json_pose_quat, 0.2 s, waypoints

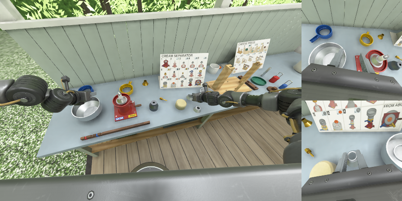R 662 -365 830, 73 23 -64, 31 -95 0, 28. L 545 341 1009, 76 -3 -64, -4 -100 0, 50. Base. Camera 126 -4 1450, 62 -3 -78, -4 -100 0
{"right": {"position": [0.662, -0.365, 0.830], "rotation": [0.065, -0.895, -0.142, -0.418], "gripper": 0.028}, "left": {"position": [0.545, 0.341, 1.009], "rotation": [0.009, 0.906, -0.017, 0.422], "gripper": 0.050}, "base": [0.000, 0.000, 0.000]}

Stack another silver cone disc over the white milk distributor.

{"right": {"position": [0.652, -0.317, 0.857], "rotation": [0.081, -0.889, -0.175, -0.415], "gripper": 0.000}}
